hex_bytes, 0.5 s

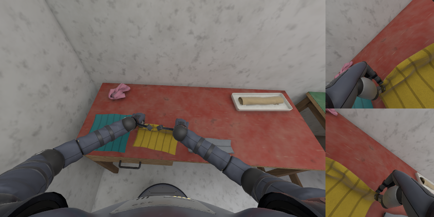R 89 734 362, 0 100 3, 22 -3 98, 0, tips 15 38 124, 17 51 125, 7 45 63, -10 43 56, -22 42 51. L -130 747 406, 0 100 2, -22 2 -98, 0, tips 15 -37 124, 17 -51 125, 6 -45 63, -10 -43 56, -22 -41 51. Base. Head 0 54. Camera 1607, 0 81 58, 100 0 0

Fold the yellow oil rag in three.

80268C77F6CC7FE7FDFFF8008008008008008008008008008008008008008008007F69447989237FA7FEFEB800800800800800800800800800800800800800800800800800800800800
